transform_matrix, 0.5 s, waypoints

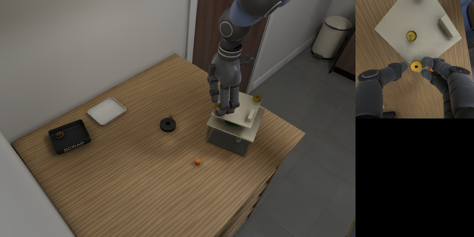R 647 -116 178, 0 0 -100, -84 54 0, 30, tips 0 -27 176, 15 25 178, -15 26 178. Base. Camera 386 428 754, 41 -53 -74, -77 -63 3
matrix: -0.538 -0.843 0.002 0.647 -0.843 0.538 0.005 -0.116 -0.005 0.001 -1.000 0.178; gripper: 0.030; thumb: 0.000 -0.027 0.176; index: 0.015 0.025 0.178; middle: -0.015 0.026 0.178
base: 0.000 0.000 0.000

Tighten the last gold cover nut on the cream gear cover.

matrix: 0.402 -0.916 0.006 0.646 -0.916 -0.402 0.009 -0.113 -0.006 -0.009 -1.000 0.178; index: 0.015 0.026 0.178
